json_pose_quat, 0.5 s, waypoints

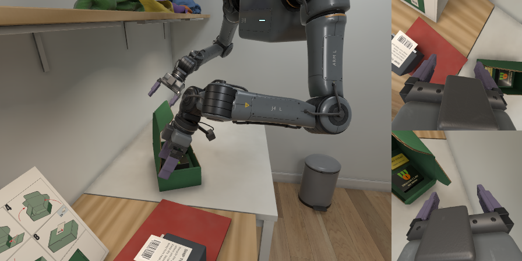R 419 -215 246, 71 22 -67, 65 -56 51, 94. L 481 246 201, 48 -8 -87, -16 -99 1, 94. Base. Camera 553 844 582, -25 -87 -42, -96 28 -3
{"right": {"position": [0.419, -0.215, 0.246], "rotation": [0.091, 0.788, 0.459, 0.399], "gripper": 0.094}, "left": {"position": [0.481, 0.246, 0.201], "rotation": [0.023, 0.965, -0.076, 0.252], "gripper": 0.094}, "base": [0.000, 0.000, 0.000]}

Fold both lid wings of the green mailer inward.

{"right": {"position": [0.448, -0.262, 0.204], "rotation": [-0.001, 0.964, 0.046, 0.263]}, "left": {"rotation": [0.023, 0.965, -0.075, 0.252]}}
